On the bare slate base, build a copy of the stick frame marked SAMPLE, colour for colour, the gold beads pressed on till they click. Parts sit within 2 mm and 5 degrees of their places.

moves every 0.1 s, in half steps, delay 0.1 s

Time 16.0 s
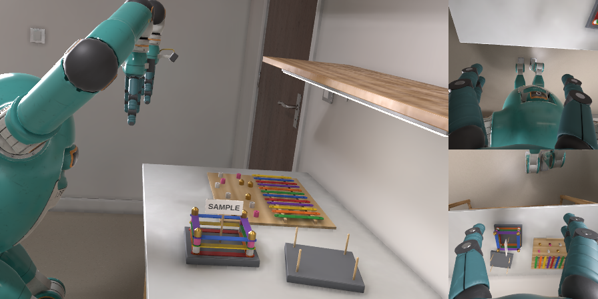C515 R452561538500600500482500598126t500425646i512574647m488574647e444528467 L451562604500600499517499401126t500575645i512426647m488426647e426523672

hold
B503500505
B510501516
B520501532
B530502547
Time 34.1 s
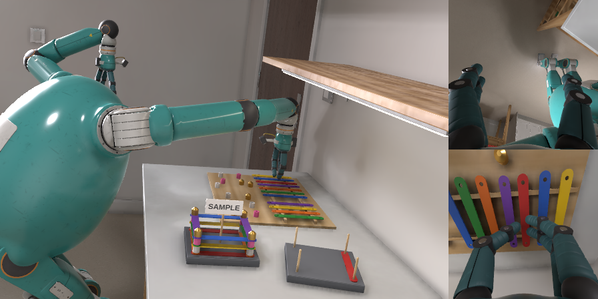C515 R563625653500600500489500599008t500487645i512512647m488512647e522566590 L399580703500600500557500418126t500575645i512426647m488426647e333557706

R495526507
R498518504
R500510500
hold
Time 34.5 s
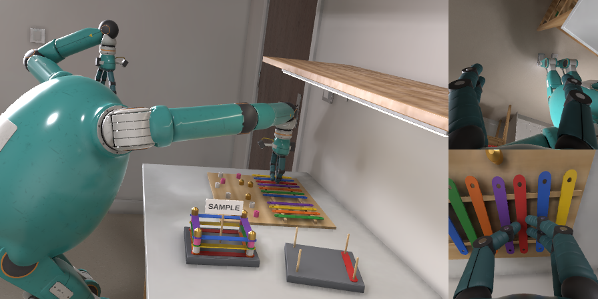C515 R562629655500600500488500599008t500487645i512512647m488512647e522568591 L399580703500600500557500418126t500575645i512426647m488426647e333557706

hold
Rt500499500
Rt500504500i500496500m500496500
Ri500495500m500495500
Ri500499500m500495500
Rt500505500i500501500m500501500
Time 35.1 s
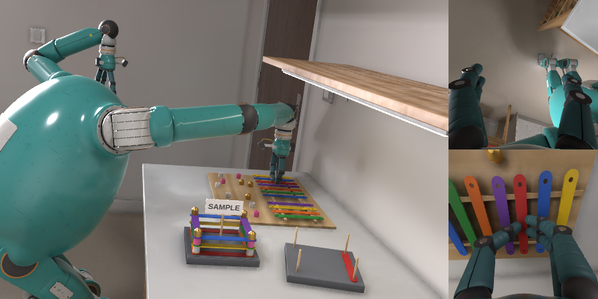C515 R562629654500600500488500599004t500489645i512510647m488511647e522569591 L399580703500600500557500418126t500575645i512426647m488426647e333557706

Rt500501500i500498500m500499500
Rt500505498i500494498m500495498
Rt500510495i500489496m500490496
Rt500514492i500487494m500488494
R500502500
R500490500
R501474496t500514493m500489495e501480496
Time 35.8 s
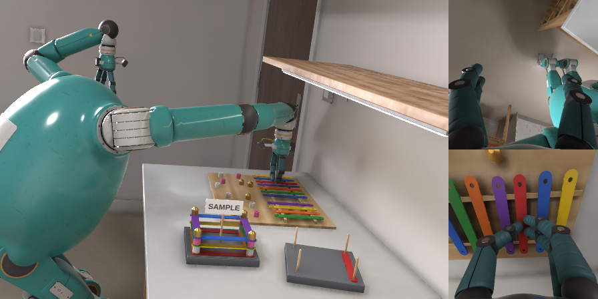C515 R562629654500600500488500599000t500491645i512509647m488509646e522568591 L399580703500600500557500418126t500575645i512426647m488426647e333557706

R501458480502506500500e514464472
R499454460502512500500
R501466432500522502500 L500500498
R502486409500532502500
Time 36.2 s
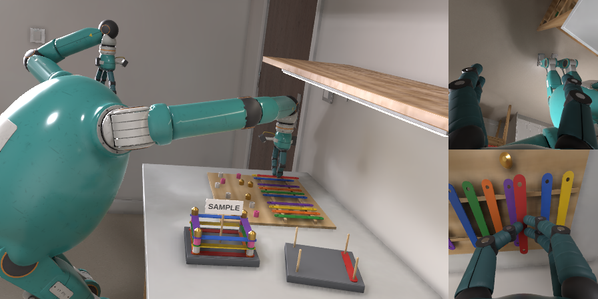C515 R563622650501600500493500600000t500491645i512508647m488508646e524562584 L399580703500600500557500418126t500575645i512426647m488426647e333557706

R501494399500536500500
R501494399500536502500e518480393
R501494399500536502500e509478400
R501494401500536502500
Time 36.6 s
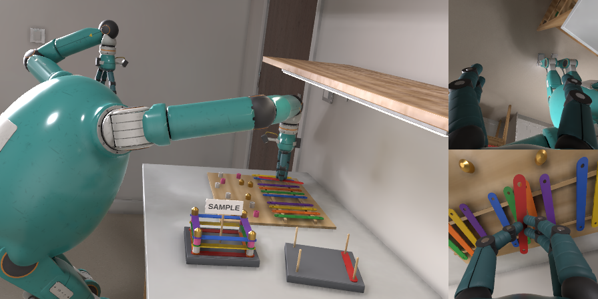C515 R563619629500600500519499598000t500491645i512508647m488508646e531557560 L399580703500600500557500418126t500575645i512426647m488426647e333558706

R501494401500536502500
R501496399498534502500
R501494401498534500500
R501494399500536500500
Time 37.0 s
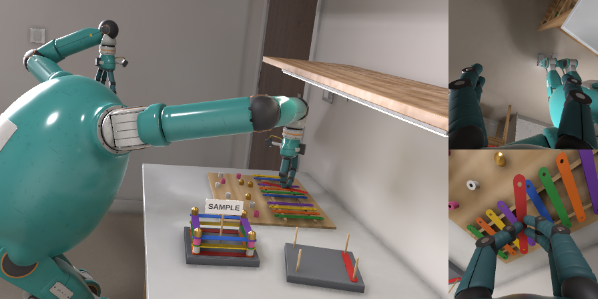C515 R563618607500600500544500590000t500491645i512508647m488508646e530554539 L399580703500600500557500418126t500575645i512426647m488426647e333557706

R501492399500536502500
R503492402500536502500e469490424
R503490402500536502500
R500488403500534500500
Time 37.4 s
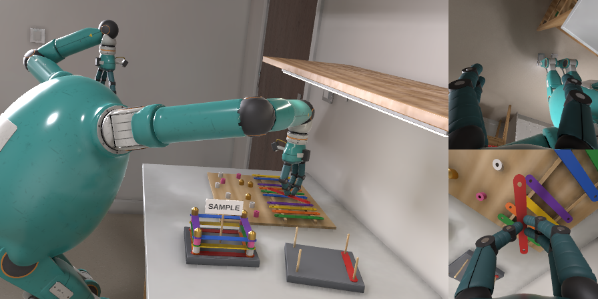C515 R563617584500600501567499574000t500491645i512508647m488508646e524553520 L399580703500600500557500418126t500575645i512426647m488426647e333558706

R501488399498536500500
R503488402498536502500
R503488402500536502500
R503488402500534500500
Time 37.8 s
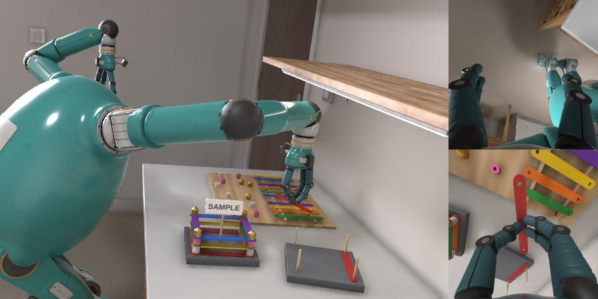C515 R563614562500600501585500553000t500491645i512508647m488508646e515553504 L399580703500600500557500418126t500575645i512426647m488426647e333558706

R503492402498534500500
R503496402498536500500
R503500402500536500500
R501502401500534500500
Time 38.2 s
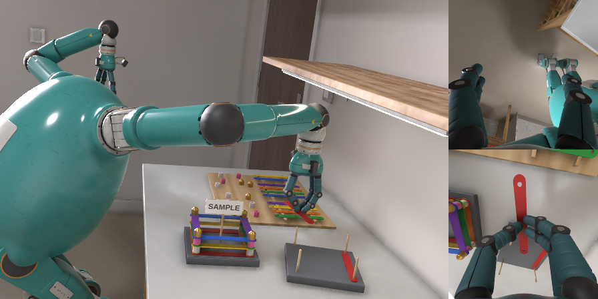C515 R564612540500600501596500528000t500491645i512508647m488508646e505554493 L399580703500600500557500418126t500575645i512426647m488426647e333558706

R502502404500534500500
R502502409498534500500
R501500426498528500500e476508481
R501500444500520500500
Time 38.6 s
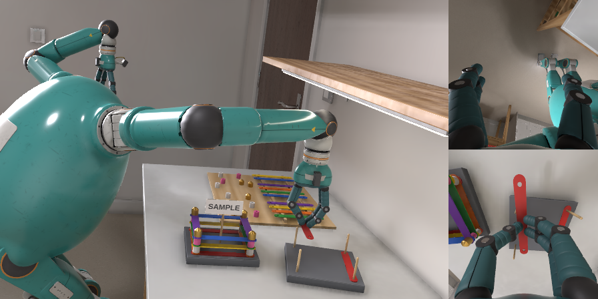C515 R564612519500600501600500502000t500491645i512508647m488508646e496555485 L399580703500600500557500418126t500575645i512426647m488426647e333558706

R502500466500512500500
R500502484
R501500496
hold
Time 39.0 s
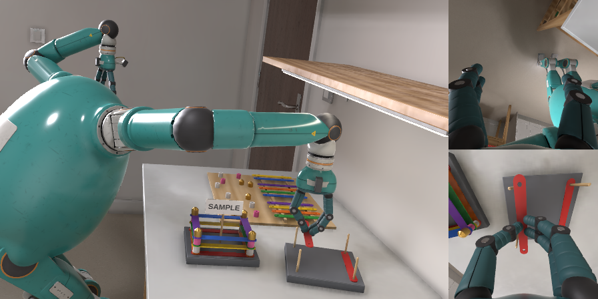C515 R564613510500600501600500491000t500491645i512508647m488508646e493556483 L399580703500600500557500418126t500575645i512426647m488426647e333558706

R500500500
hold
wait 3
R488502498500502500500
R478506497
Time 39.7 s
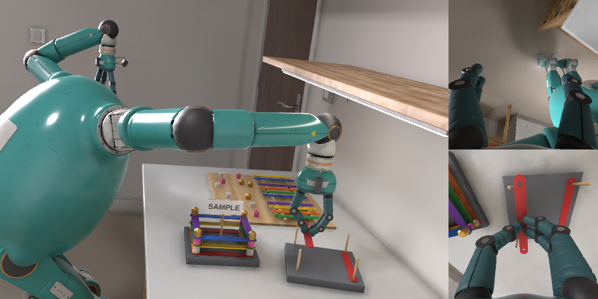C515 R564613510500600501600500492000t500491645i512508647m488508646e493556483 L399580703500600500557500418126t500575645i512426647m488426647e333558706

R480506497
R484506498500500502500
R492510499
R496512499
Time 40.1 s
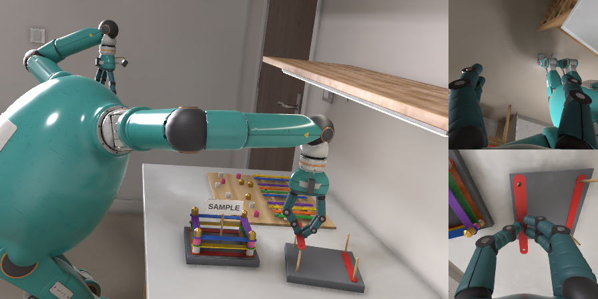C515 R560614510500600500600500491000t500491645i512508647m488508646e490556481 L399580703500600500557500418126t500575645i512426647m488426647e333558706

R500512500
R500516500
R500526500
R500534500
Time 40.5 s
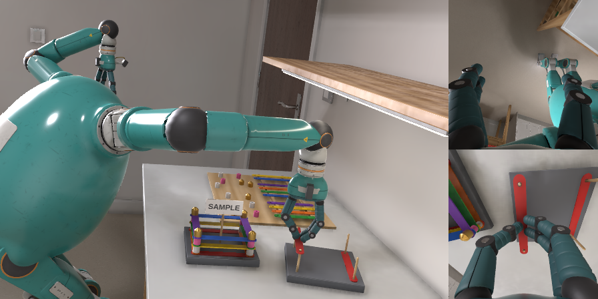C515 R560618510499600500600501491000t500491645i512508647m488508646e490556481 L399580703500600500557500418126t500575645i512426647m488426647e333558706

R500540502
R500542502
R500536500
R500526500
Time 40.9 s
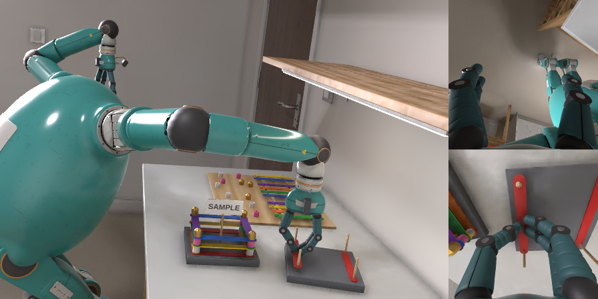C515 R560626510499600500600501491000t500491645i512508647m488508646e491556482 L399580703500600500557500418126t500575645i512426647m488426647e333558706

hold
R498504500
hold
R500500500
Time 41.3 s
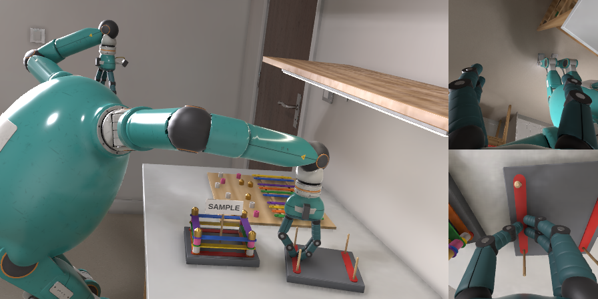C515 R560629510500600500600500491000t500491645i512508647m488509646e491556482 L399580703500600500557500418126t500575645i512426647m488426647e333558706

hold
Rt500510495i500492496m500492496
Rt500502499i500498499m500499499
Rt500497500i500503500m500503500
Rt500496500i500504500m500504500
Rt500495500i500504500
Rt500497500i500502500
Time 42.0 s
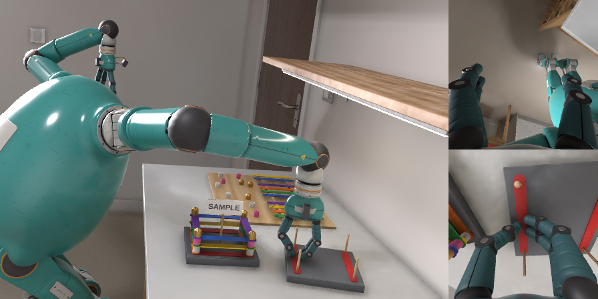C515 R560629510500600500600501491004t500489645i512510646m488510646e491556482 L399580703500600500557500418126t500575645i512426647m488426647e333558706

Rt500499500
R500496500e497508496
R500484500
R500468500
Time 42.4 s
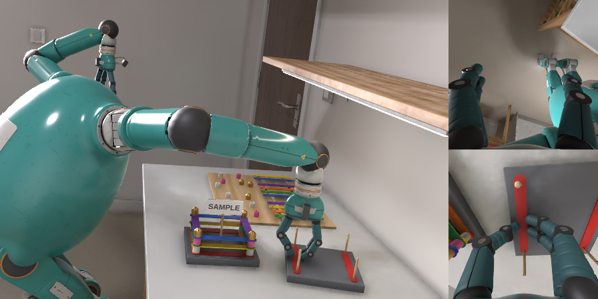C515 R560628510500600500600500491009t500486645i512512646m488512646e491557482 L399580703500600500557500418126t500575645i512426647m488426647e333557706

R500446500
R501430504500498500500
R501440524500490500500
R502456549500480500500
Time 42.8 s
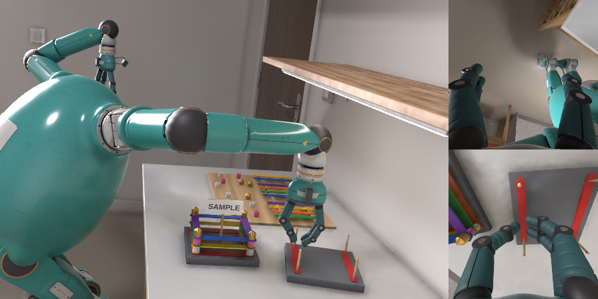C515 R560617510500600500600500491008t500487645i512512646m488513646e490556481 L399580703500600500557500418126t500575645i512426647m488426647e333557706

R503480573500470500500
R503498589500464500500
R504504593500464500500
R504502593500464500500
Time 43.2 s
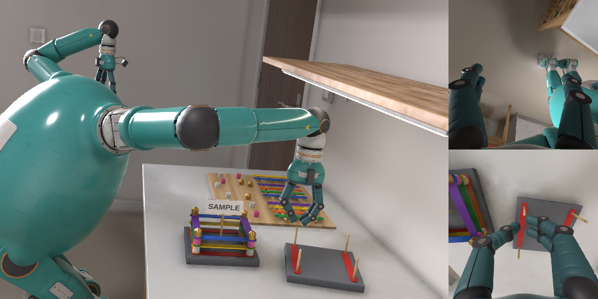C515 R560612525500600500599500512008t500487645i512512646m488513646e496555485 L399580703500600500557500418126t500575645i512426647m488426647e333557706

R502504593500462500500
R502508593500462500500
R502512591502464500500
R502512591502464500500
